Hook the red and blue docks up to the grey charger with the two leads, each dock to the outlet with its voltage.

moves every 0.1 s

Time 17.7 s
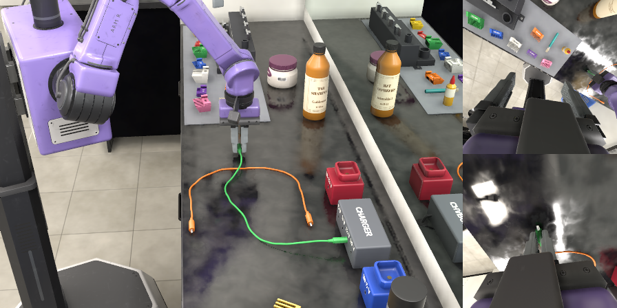C534 R503701558500600500600500503011e450582543 L483633632500600500542500409094e400580643

R521476470500526500500e495496496
R528487461500538500500e506502501
R532497455500545500500e517508502
R534502453500548500500
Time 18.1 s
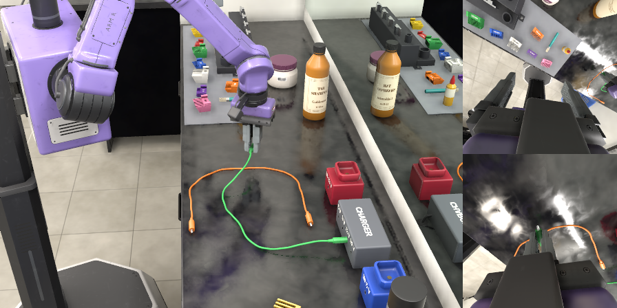C534 R511695545500600501593500463011e451582541 L483633632500600500542500409094e400580643

R533503453500548500500
R532503453499549500500
R532503453499549500500
R532504454499547500500
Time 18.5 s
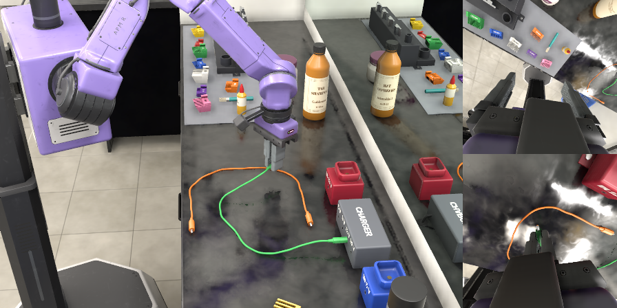C534 R523696528499600500555501417011e461587540 L483633632500600500542500409094e400580643

R533505460499541499500
R533506468500533499500e527521497
R532507480500523499500e525521497
R530507489500515500500
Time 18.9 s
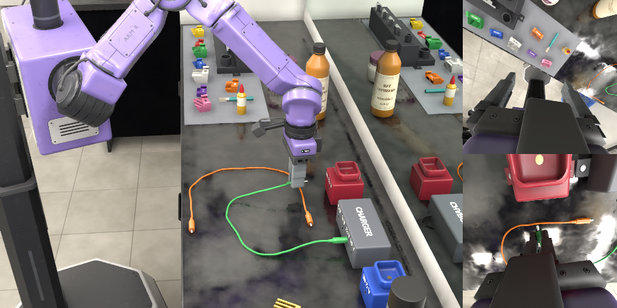C534 R535698516500600501514501401011e471594539 L483633632500600500542500409094e400580643

R525506496
R520505499
R512503500
R505501501500500499500
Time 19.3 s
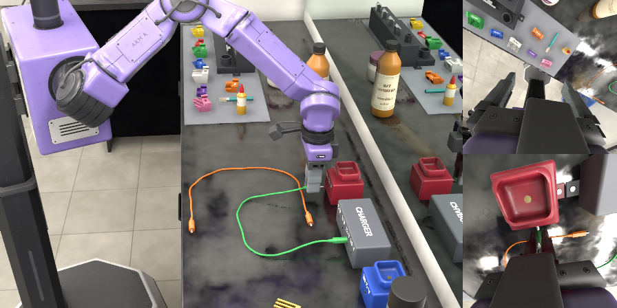C534 R542700515499600500508500400011e476599537 L483633632500600500542500409094e400580643

hold
R499500501
hold
hold
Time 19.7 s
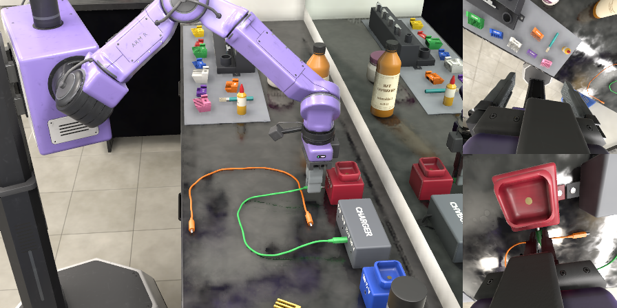C534 R543700515500600500508500400011e476599537 L483633632500600500542500409094e400580643

R502501500500500497500
R504501500500500495500
R506500501
R506500501
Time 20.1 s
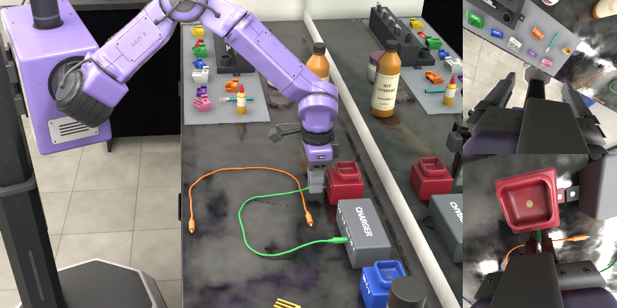C534 R544700515505600500508500400011e476599537 L483633632500600500542500409094e400580643

R507500501500500499500
R507501500
R507500501
R507500501
